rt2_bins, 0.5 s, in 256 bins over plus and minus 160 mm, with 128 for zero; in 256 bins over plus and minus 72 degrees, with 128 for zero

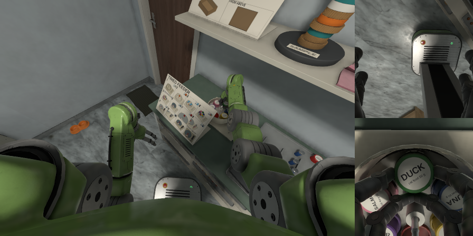R 686 -324 67, 10 -11 -99, -68 -73 1, 43, tips 18 -29 146, 18 30 147, -18 5 143, -18 -5 144. L 325 212 180, 0 0 -100, 0 -100 0, 126, tips 18 74 147, 18 -74 147, -18 -74 147, -18 74 147. Base. Camera 102 3 785, 53 3 -85, 6 -100 0

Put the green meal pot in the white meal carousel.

0 124 128 124 122 121 123 198 128 128 128 128 129 128 128 128 128 128 128 128 128 128 128 128 128 128 0 128 128 128 128 128 128 128 128 128 128 128 128 128 128 128
